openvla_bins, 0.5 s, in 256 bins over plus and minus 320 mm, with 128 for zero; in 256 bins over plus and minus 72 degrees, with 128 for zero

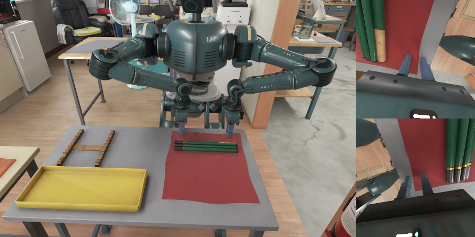R 17 53 986, 0 85 52, -6 52 -85, 26. L 223 61 975, 0 85 53, 7 -52 85, 26. Base. Camera 595, 0 -84 -55

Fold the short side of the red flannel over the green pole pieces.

128 128 128 128 128 128 0 128 128 128 128 128 128 0 128 128 128
